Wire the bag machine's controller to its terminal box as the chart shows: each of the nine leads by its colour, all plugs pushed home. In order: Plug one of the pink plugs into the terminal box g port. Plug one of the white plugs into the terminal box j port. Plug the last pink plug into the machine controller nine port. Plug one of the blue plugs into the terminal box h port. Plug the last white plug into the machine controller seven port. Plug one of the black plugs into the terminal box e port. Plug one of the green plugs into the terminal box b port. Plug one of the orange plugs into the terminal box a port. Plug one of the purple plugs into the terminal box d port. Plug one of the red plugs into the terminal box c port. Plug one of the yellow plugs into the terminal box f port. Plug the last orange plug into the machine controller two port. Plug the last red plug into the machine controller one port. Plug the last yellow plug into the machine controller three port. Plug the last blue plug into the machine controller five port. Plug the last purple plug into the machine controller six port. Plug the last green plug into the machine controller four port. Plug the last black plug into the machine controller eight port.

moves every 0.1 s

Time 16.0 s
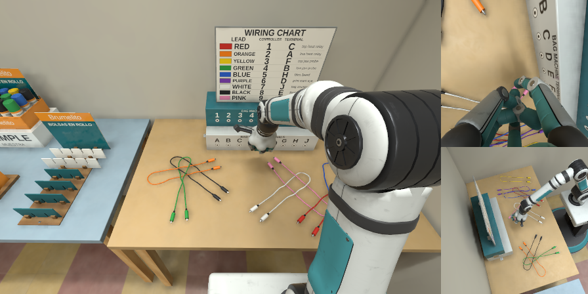C545 R538651393500596528595491529027t500523610i512496647m522531647r502498627l521510584e544538288 E500545

R511504500501500503500
R523509501502500505500
R535514502503501507500
R542517502505501507500
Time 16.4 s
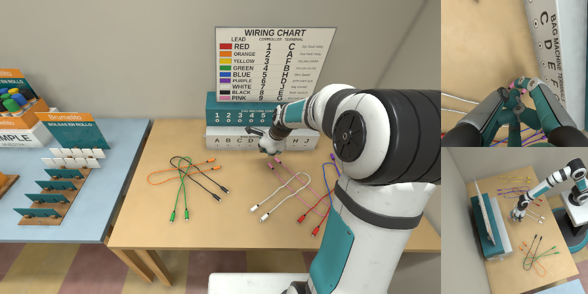C545 R549656394493595531596498528027t500523610i512496647m522531647r502498627l521510584e547539290 E500545

R546519502506501507500
R546519502506501508500
R542517502505501507500
R536514502504500506500
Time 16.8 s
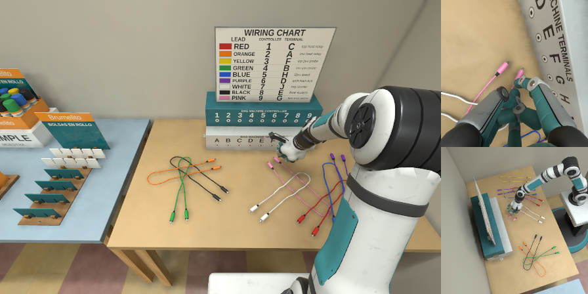C545 R567664395483591538596507527027t500523611i512496647m522531647r502497627l521510584e555542295 E500545

R527510501503499505500
R519507501502499504500
R509503500
hold
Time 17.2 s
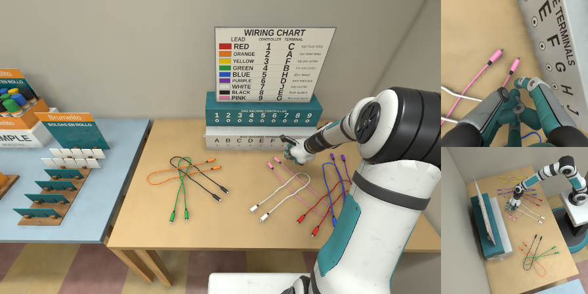C545 R574667396478589540595511528027t500523610i512496647m522531647r502498627l521510584e561545299 E500545

R500499499500500500500
R500499499
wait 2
Rr505492489
hold
R499499499
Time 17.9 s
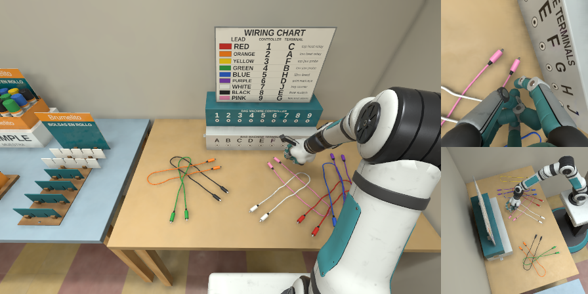C545 R574667396478589540595511528027t500523609i512496647m522531647r502497627l521510584e561544299 E500545

hold
hold
hold
R490505501500496500500
R481512503500492500500
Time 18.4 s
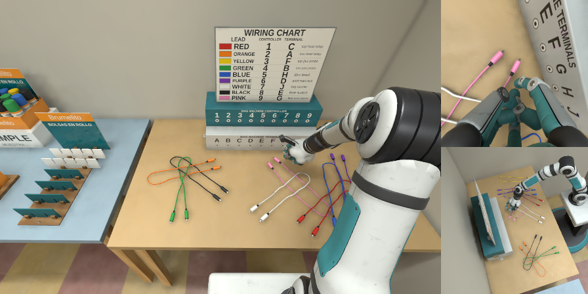C545 R572668396477589539595511531027t500523610i512496647m522531647r502497627l521510584e560545300 E500545

R479518504500492500500
R483521503500493500500
R490519501
R498515499
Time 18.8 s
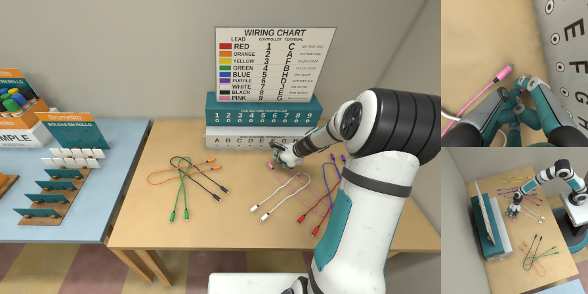C545 R565676398474589537591511540027t500523610i512496647m522531647r502497627l521510584e560549306 E500545

R500509498
hold
R500500499m500502500
hold
Rm500503501
R500501499i499500500m500504501
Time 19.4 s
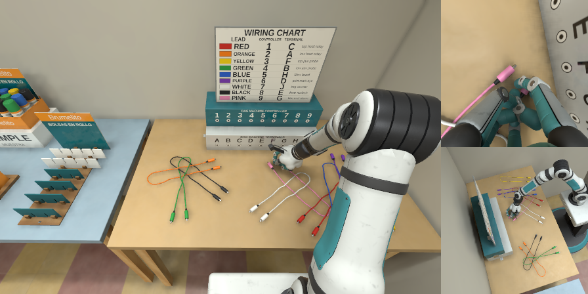C545 R564679398473589537591511539027t500523611i512496647m523531646r502497627l521510584e561549307 E500545

R500502499
hold
R501503499
hold
Rm500500501
